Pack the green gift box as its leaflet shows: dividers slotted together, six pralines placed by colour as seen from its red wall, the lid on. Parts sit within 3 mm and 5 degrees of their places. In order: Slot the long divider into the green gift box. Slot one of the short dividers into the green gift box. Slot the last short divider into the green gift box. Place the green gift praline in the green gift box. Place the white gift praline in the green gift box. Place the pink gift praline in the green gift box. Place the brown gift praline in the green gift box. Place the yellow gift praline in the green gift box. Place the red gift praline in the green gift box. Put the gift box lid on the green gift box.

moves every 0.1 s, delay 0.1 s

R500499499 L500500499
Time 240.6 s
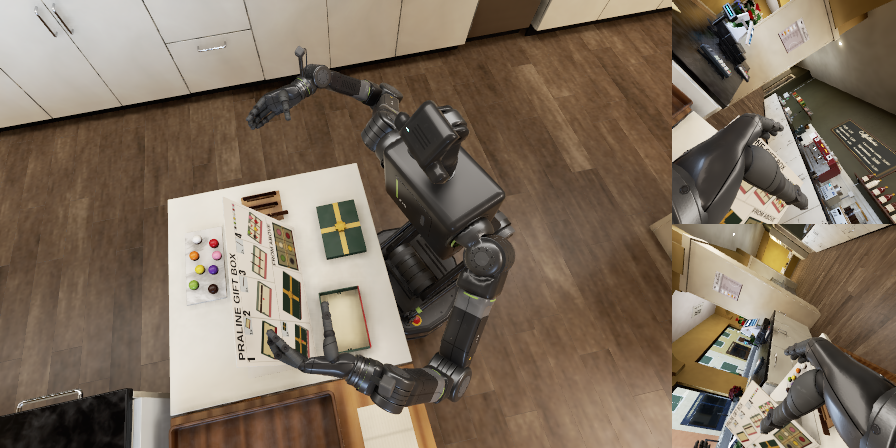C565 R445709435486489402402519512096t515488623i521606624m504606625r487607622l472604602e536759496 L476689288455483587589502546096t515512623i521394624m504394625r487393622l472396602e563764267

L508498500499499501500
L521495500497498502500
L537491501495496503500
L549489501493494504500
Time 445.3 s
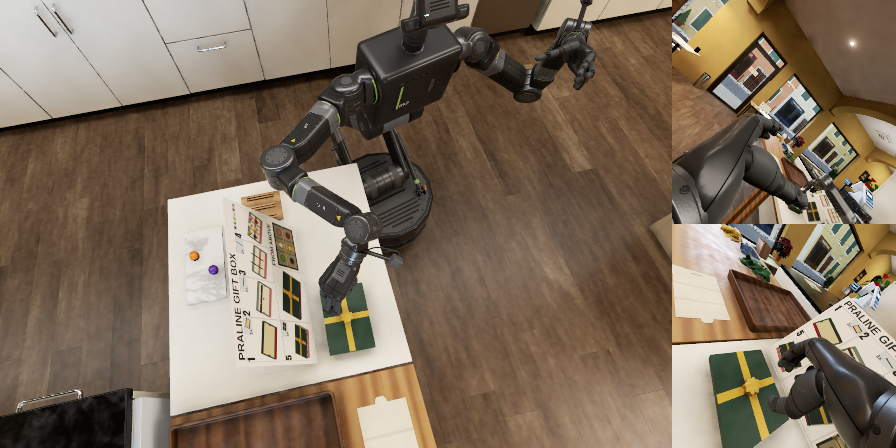C565 R495740313496598481443482420045t515517625i524577626m507577625r490540566l479539560e456712395 L637679445415495447447525581096t515512623i521394624m504394625r487393622l472396602e668764514

R479471541487500499500
R479472542486499498500
R479473541486499498500
R481475537488499499500
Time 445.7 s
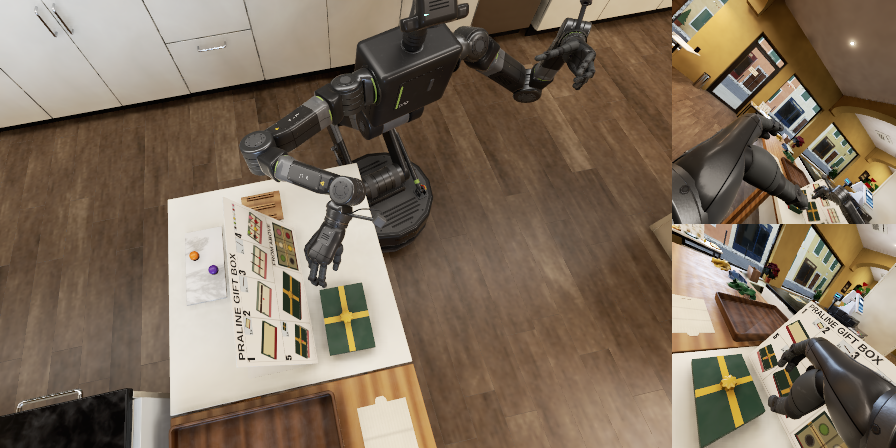C565 R486730328498593463443469424045t515517625i524577626m507577625r490540566l479539560e441712408 L637679445415495447447525581096t515512623i521394624m504394625r487393622l472396602e668764514

R485480530490500499500
R491488518
hold
R500498501
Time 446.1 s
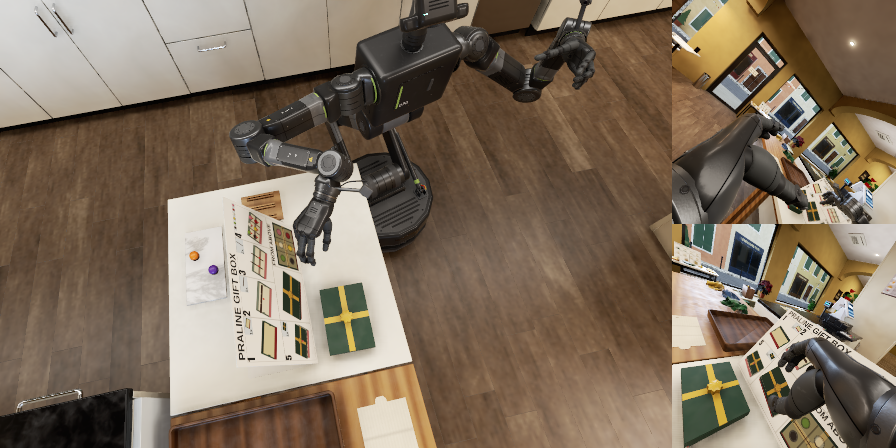C565 R481723338499588453442461428045t515517625i524577626m507577625r490540566l479539560e433714419 L637679446415495447447525581096t515512623i521394624m504394625r487393622l472396602e668764514

hold
R501499500
hold
hold
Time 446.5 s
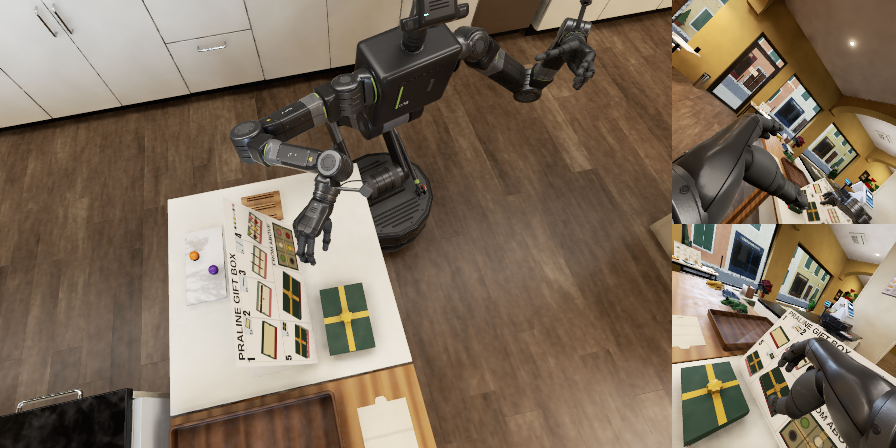C565 R481723337499588453442461428045t515517625i524577626m507577625r490540566l479539560e433714419 L637679445415495447447525581096t515512623i521394624m504394625r487393622l472396602e668764514

R501500500
hold
hold
hold
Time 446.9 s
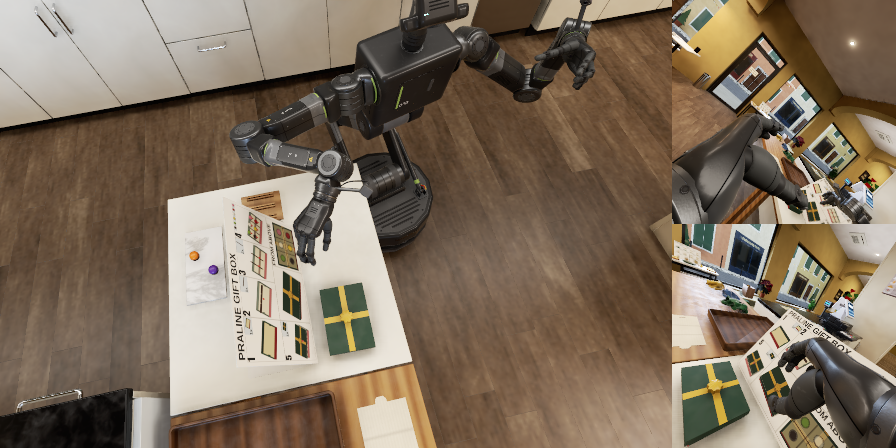C565 R481723337499588453442461428045t515517625i524577626m507577625r490540566l479539560e433714419 L637679445415495447447525581096t515512623i521394624m504394625r487393622l472396602e668764514

hold
hold
hold
hold
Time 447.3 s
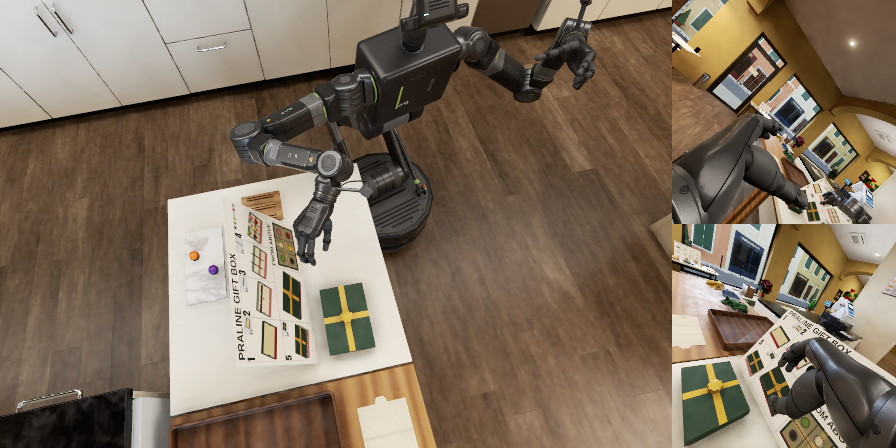C565 R481723337499588453442461428045t515517625i524577626m507577625r490540566l479539560e433714419 L637679445415495447447525581096t515512623i521394624m504394625r487393622l472396602e668764514

done
